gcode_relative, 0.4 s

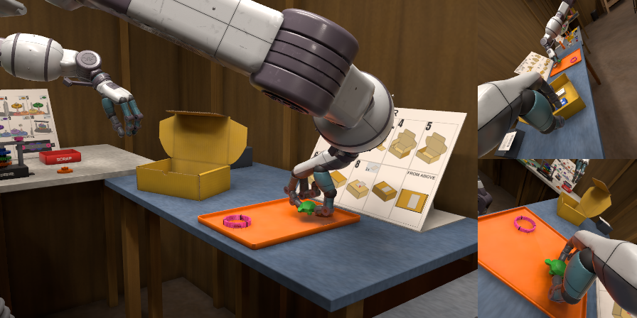R 584 -460 24, 2 4 -100, 24 97 4, 20, tips 24 30 133, 26 86 135, 8 55 79. L 619 195 174, 12 -17 -98, -1 98 -17, 20, tips 21 -38 153, 30 -78 154, 6 -78 154. Base. Camera -427 -907 362, 83 53 -19, 54 -84 0

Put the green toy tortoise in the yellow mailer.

T1 G91 G1 X-3.1 Y9.2 Z54.4 A0.0 B0.0 C0.0 S5.0
T2 G91 G1 X0.0 Y0.0 Z0.0 A0.0 B0.0 C0.0 S20.1
